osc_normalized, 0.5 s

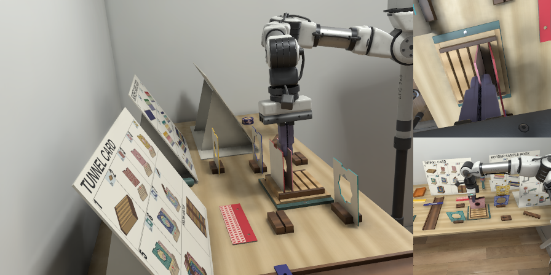R 717 229 919, 0 1 -100, 100 -8 0, 2. Base. Camera 1051 1068 1235, -17 -94 -29, -98 20 -9

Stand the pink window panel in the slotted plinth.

[0.001, -0.005, 0.039, 0.000, 0.000, 0.000, 0.77, 0.000, 0.000, 0.000]
